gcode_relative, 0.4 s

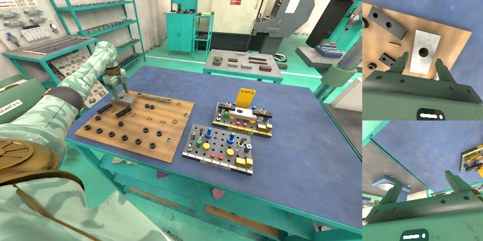R 533 -305 1059, 48 0 -87, 0 100 1, 110. L 488 632 920, 0 0 -100, 97 26 0, 70. Base. Camera 155 44 1324, 59 38 -71, 54 -84 0

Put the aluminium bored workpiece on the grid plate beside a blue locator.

T2 G91 G1 X0.4 Y0.1 Z-12.6 A-0.4 B-0.1 C0.4 S69.7
